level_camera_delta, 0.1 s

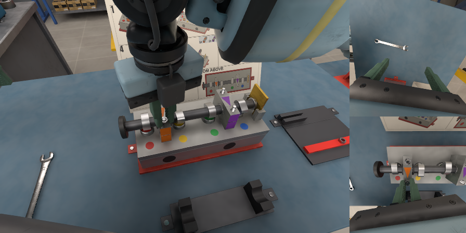R -20 243 194, 0 100 0, 90 0 44, 13. L -303 194 192, -1 100 -1, -22 1 98, 96. Base. Head 8 51. Camera 1231, 0 78 63, 100 0 0

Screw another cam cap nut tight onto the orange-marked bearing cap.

R500500500500556500488 L500500500 B500500500
